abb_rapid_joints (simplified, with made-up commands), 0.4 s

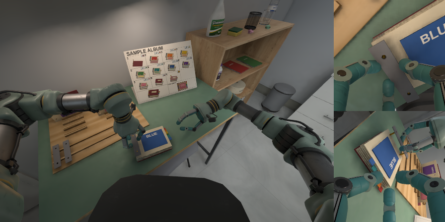R joints 61 31 -71 71 -70 92 118, 477 -38 81, -41 85 -33, 68 52 51, 22, tips 0 -19 146, 17 9 147, -16 9 146. L joints 79 43 -87 125 -133 109 -18, 395 169 60, 0 -3 -100, 43 -90 2, 28, tips 0 24 147, 17 -12 146, -18 -12 146. Torso joints 404. Base. Camera 107 5 559, 68 4 -73, 5 -100 0
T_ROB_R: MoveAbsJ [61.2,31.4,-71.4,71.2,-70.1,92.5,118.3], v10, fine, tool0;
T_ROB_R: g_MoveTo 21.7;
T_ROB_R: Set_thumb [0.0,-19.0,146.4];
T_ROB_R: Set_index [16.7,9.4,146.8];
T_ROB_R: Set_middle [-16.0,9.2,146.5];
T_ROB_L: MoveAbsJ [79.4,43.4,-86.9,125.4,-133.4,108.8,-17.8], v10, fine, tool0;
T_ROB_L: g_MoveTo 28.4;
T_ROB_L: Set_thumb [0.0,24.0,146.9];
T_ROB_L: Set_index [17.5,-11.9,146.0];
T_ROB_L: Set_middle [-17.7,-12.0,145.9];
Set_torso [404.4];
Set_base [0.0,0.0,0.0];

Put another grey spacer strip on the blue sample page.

T_ROB_R: g_MoveTo 21.5;
T_ROB_R: Set_thumb [0.0,-18.6,146.3];
T_ROB_R: Set_index [16.9,9.4,146.8];
T_ROB_R: Set_middle [-16.2,9.1,146.4];
T_ROB_L: MoveAbsJ [78.9,43.4,-87.2,125.4,-133.9,108.4,-17.6], v10, fine, tool0;
T_ROB_L: g_MoveTo 13.8;
T_ROB_L: Set_thumb [0.0,17.1,144.3];
T_ROB_L: Set_index [14.2,-7.6,144.0];
T_ROB_L: Set_middle [-13.7,-8.0,143.6];
Set_base [-0.1,0.0,0.0];
